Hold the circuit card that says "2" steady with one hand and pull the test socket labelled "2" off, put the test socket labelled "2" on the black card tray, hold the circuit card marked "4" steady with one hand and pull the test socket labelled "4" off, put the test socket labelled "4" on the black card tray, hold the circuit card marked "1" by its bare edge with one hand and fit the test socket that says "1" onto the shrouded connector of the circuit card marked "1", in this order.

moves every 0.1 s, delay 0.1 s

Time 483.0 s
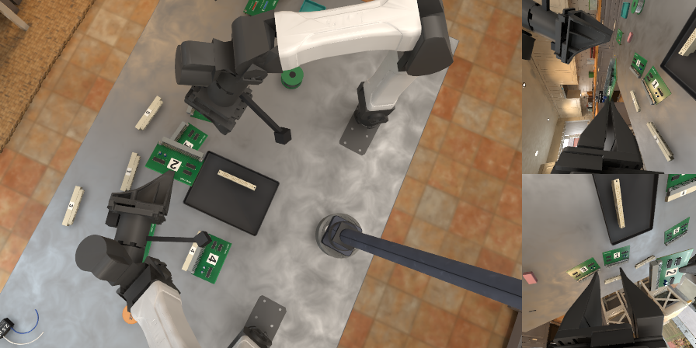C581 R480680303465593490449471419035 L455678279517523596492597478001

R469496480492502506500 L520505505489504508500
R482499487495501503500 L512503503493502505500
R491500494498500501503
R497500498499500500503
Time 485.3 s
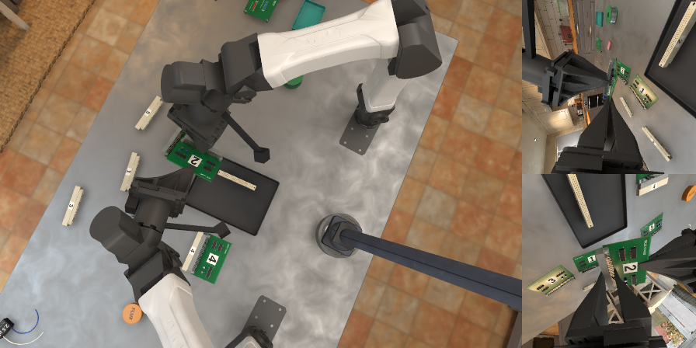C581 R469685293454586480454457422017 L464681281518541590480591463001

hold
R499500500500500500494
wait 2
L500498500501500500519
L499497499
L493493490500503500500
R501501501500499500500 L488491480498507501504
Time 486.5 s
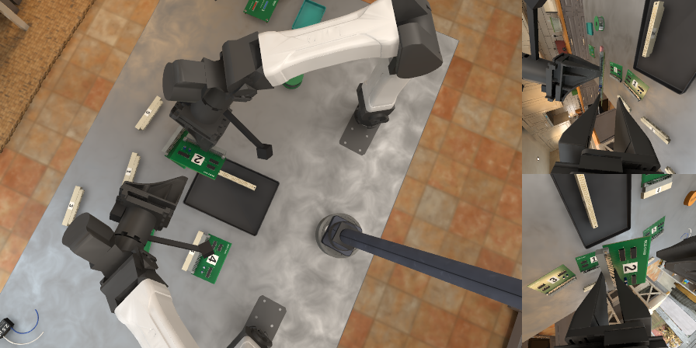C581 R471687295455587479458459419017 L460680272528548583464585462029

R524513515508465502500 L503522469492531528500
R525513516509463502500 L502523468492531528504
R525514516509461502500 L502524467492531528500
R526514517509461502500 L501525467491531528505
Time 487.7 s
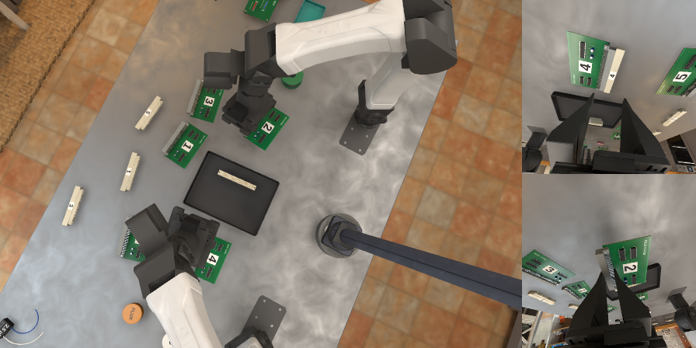C581 R499702315490595471580490441017 L462705240513595527406503535047

R514525509505481501500
R507526505
R502521501
R501516500
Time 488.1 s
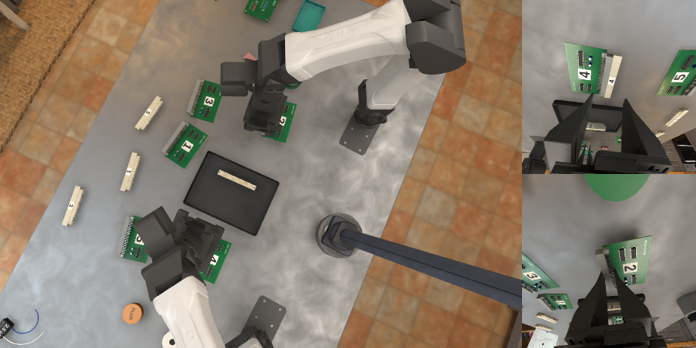C581 R505711319496597476594495465017 L462706239511596526407500538050

R501510500
R500505500500499500514
hold
hold
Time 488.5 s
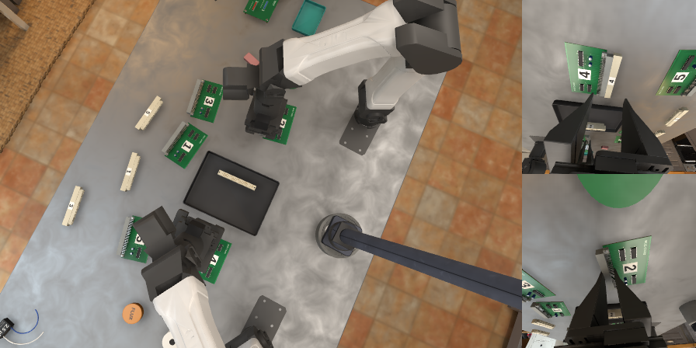C581 R505715319496597475594495465017 L462706239511596526407500538050

R500501500
hold
hold
hold
hold
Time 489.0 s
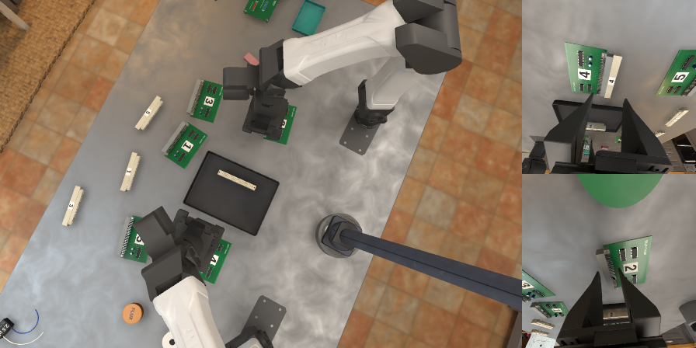C581 R505715319496597475594495466031 L462706239511596526407500538050

R499493500 L500508496499500498496
R499484500 L501516493498499496500
R499476501 L502520492498499496500
R499473501 L502519494499500497500
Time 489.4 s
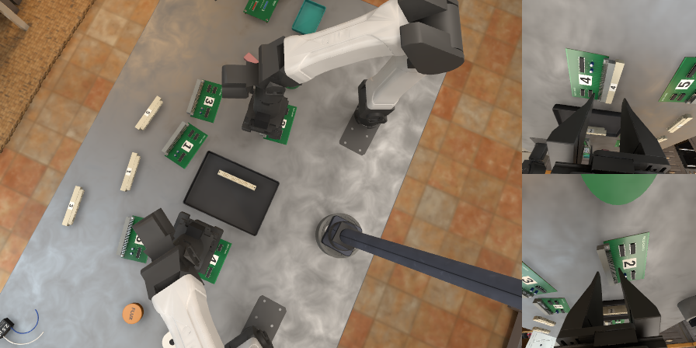C581 R505712319496597475594495466031 L462710237514596524407504537046

R499475500 L502517497
R500480500 L502514499500500499500
R500488500
hold
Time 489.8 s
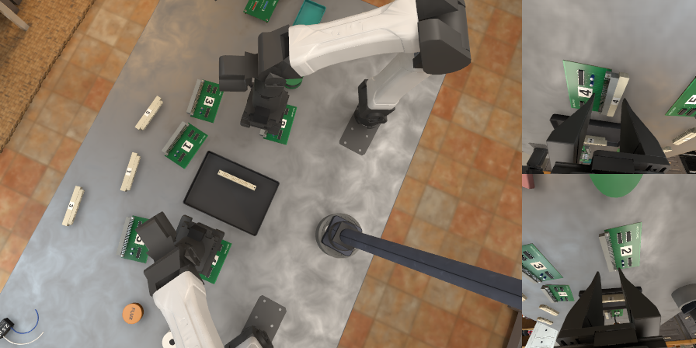C581 R504703319496597475594495466031 L463715236516596523407506537046

hold
hold
L500501501500500500479
L499501502
hold
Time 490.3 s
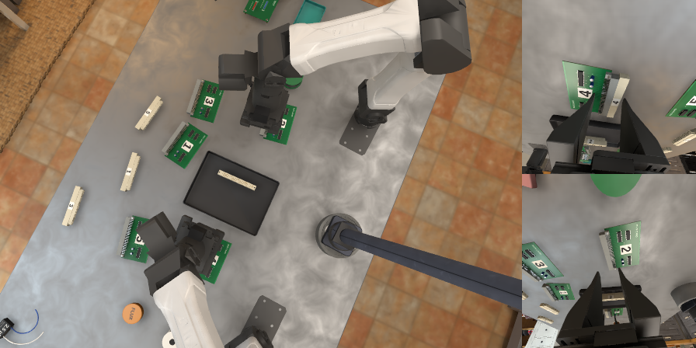C581 R504703319496597475594495466031 L463715236515596523407506537033

hold
hold
hold
R497495497498507499503 L499489501500500500506
R492489494495515497507 L499477502501499499500
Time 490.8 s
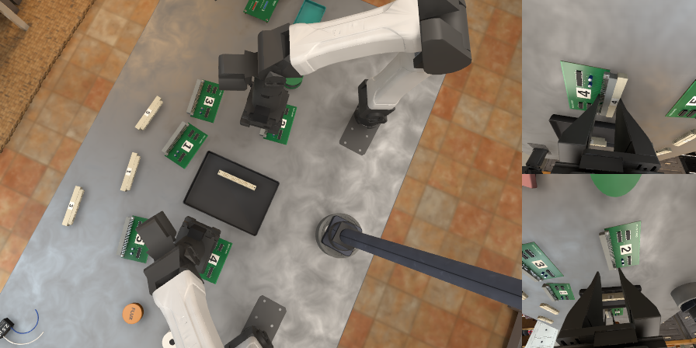C581 R504702318496597475593494464034 L463714236516596523407507537029

R484484490492524496500 L500470510502492496500
R479480487489531496505 L502470519503483491500
R476476484487535495500 L503475529505474486500
R476473482487537495505 L503480536506468483500
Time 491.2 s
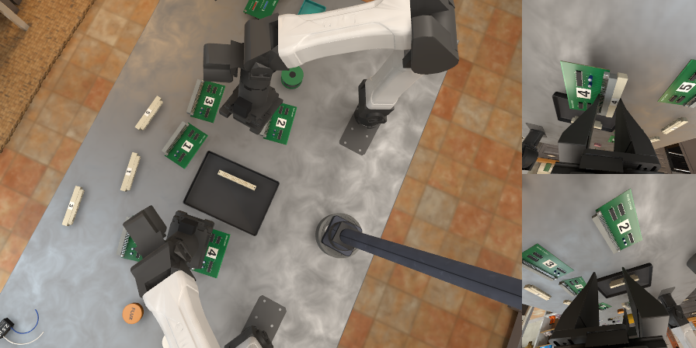C581 R497695314490593465574483434043 L463704242520593530403514520030

R474472482487538495500 L502483541507465481500
R473473482486538495505 L501483544507464481500
R472474484486538495500 L502483545507465481500
R472475485486538495505 L504484545507465481500
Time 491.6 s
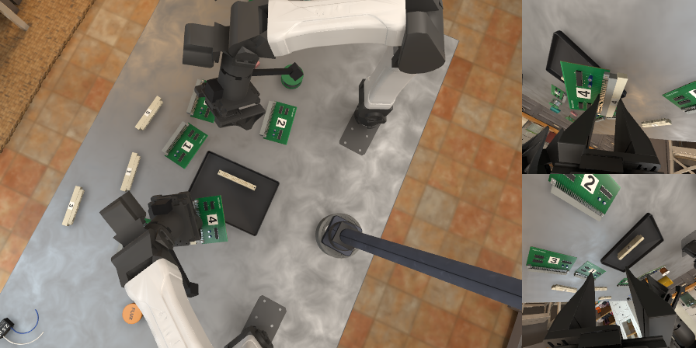C581 R489686308479588458539468414053 L463698255524586546408535483030

R472474485487537495500 L504484544507465481500
R473474484487537495504 L503484544507465481500
R474475485487536495500 L502484542507466481500
R477477487488534495500 L501485538506468482500
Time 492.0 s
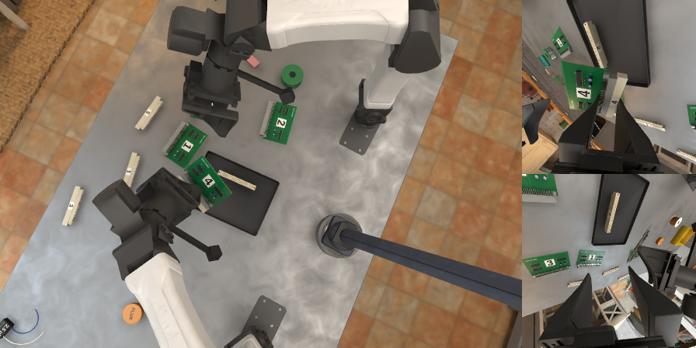C581 R479677302464583457493452413062 L464693272518576563435557450030

R480480490490528496500 L501487531505474486500
R485485492492521498500 L500489524504481490500
R491491495496512499500 L499493514503489494500
R496495498498505500503
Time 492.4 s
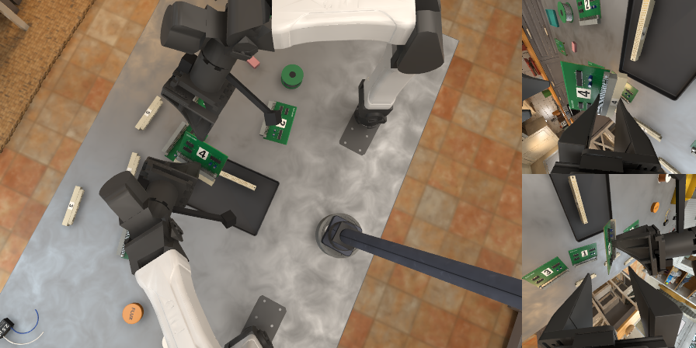C581 R472670298454580461462443427062 L464688282509569572465570438030

hold
hold
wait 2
R500507498496502502481
R500514495492504504467
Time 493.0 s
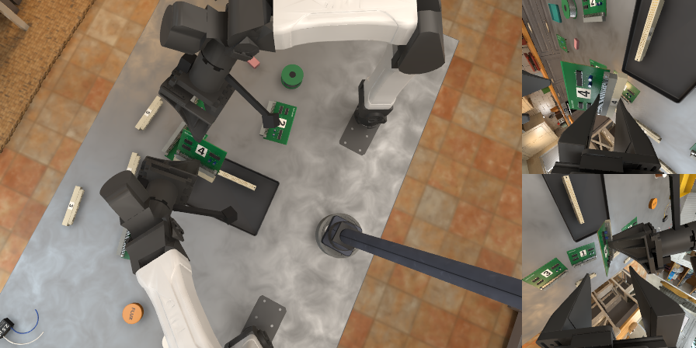C581 R472670298453579461461441429058 L464688283509569572466570437030

R500520492489506505500
R498521491488506505486
R497519490491504504500
R496515491
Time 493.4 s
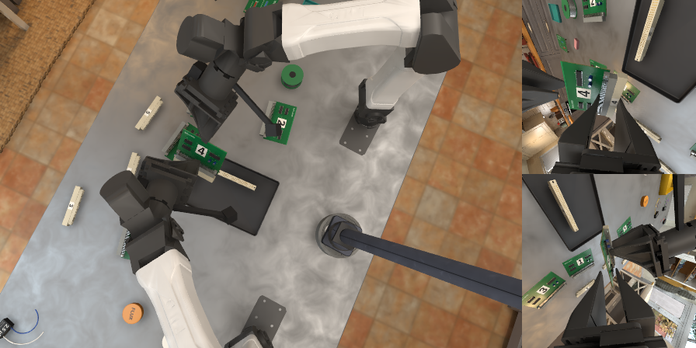C581 R471678294446570454460430440022 L464688283509569572466570437030

R496509495
R498504497
hold
R500501500500500499478
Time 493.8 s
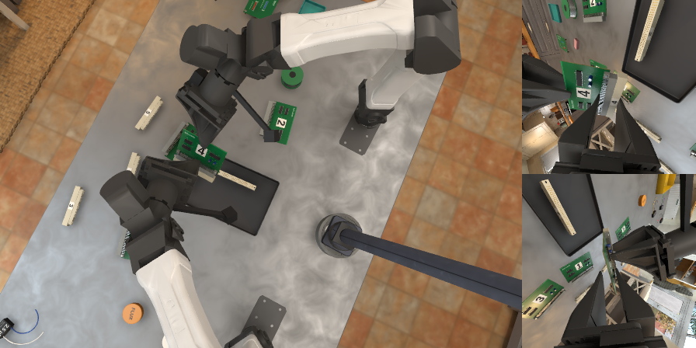C581 R470680293445569453461429441022 L464688283509569572466570437030

hold
R500500500
hold
hold
hold
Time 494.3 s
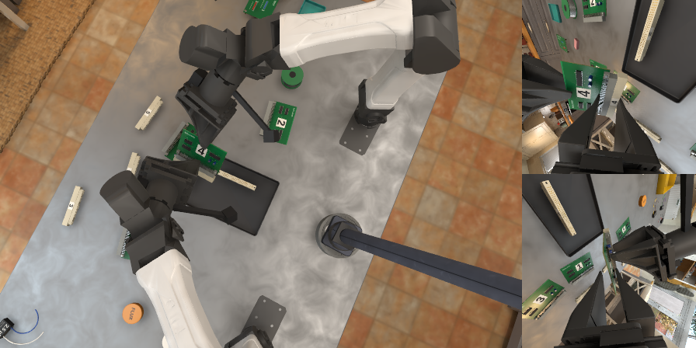C581 R470680293446570453461429441020 L464688283509569572466570437030

hold
hold
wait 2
L500498501501500501514
hold
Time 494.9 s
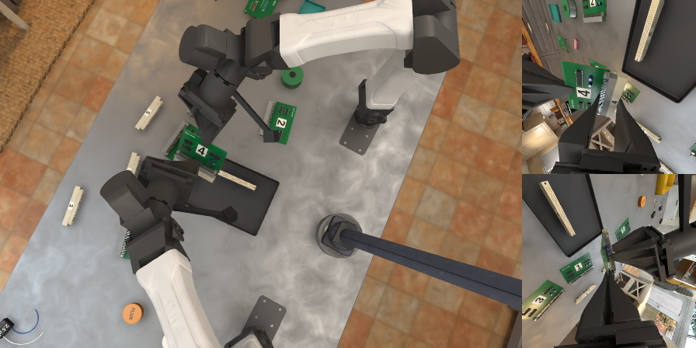C581 R470680293445569453461429441001 L464688283509569572466570437029

hold
hold
R500500501500500500500 L497495497
R500500501499500501500 L492488489500500500500
R500498501495500503500 L491483486503500498500
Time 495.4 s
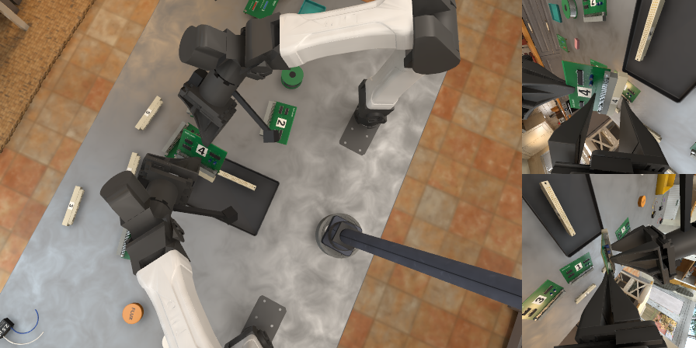C581 R470680293445569453461429441001 L464688282509569572465570438043

R499496501489500507500 L492483488507501495500
R498494502484500509500 L494484493512501492504
R498494502483500510500 L495485495515501491500
R498495502483500510500 L495484497516501490503
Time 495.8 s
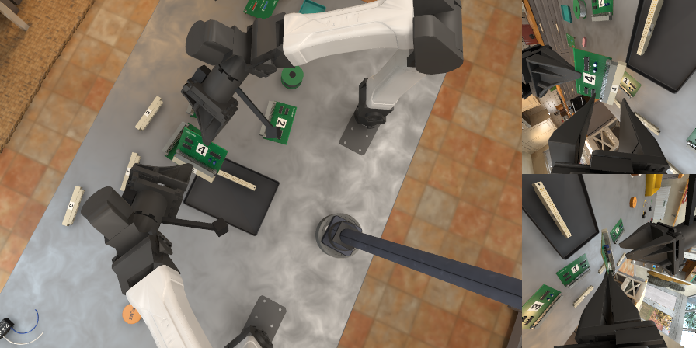C581 R470680294441560446465421450001 L461682278513562577469576444047

R498495502482500511500 L495483497517501490500
R498494502482500511500 L495482497517501490500
R499493501482499511500 L496482496517501490500
R499494501483499510500 L497481497516501490505
